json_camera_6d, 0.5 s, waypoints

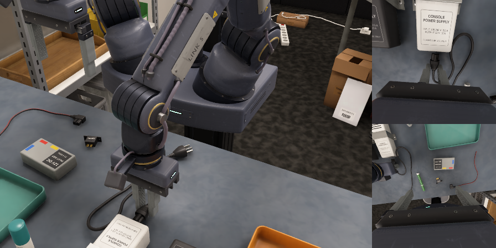R -223 -116 708, -1 79 61, -86 -31 40, 110. L -73 153 715, -2 80 60, -88 -30 37, 18. Camera 584, 1 -80 -61
{"right": {"position": [-0.223, -0.116, 0.708], "rotation": [-0.503, 0.522, -0.689, -0.864, -0.309, 0.397], "gripper": 0.110}, "left": {"position": [-0.073, 0.153, 0.715], "rotation": [-0.474, 0.517, -0.713, -0.880, -0.295, 0.371], "gripper": 0.018}}

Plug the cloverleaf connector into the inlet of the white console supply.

{"right": {"position": [-0.223, -0.116, 0.707], "rotation": [-0.503, 0.522, -0.689, -0.864, -0.309, 0.397], "gripper": 0.110}, "left": {"position": [-0.073, 0.155, 0.712], "rotation": [-0.459, 0.522, -0.719, -0.888, -0.287, 0.359], "gripper": 0.000}}
